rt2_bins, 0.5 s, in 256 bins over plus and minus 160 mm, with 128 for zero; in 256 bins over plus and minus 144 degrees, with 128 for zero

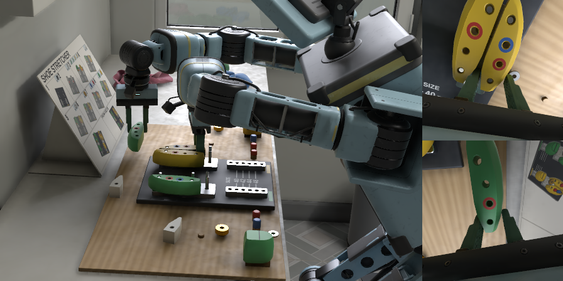R 639 -201 70, 0 0 -100, 99 17 0, 32. L 461 -100 54, -1 -1 -100, 17 -99 0, 41. Base. Camera 379 1466 757, 3 -92 -39, -100 -5 3

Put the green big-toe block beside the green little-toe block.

0 128 128 128 128 128 128 195 129 134 163 128 128 126 159 128 128 128
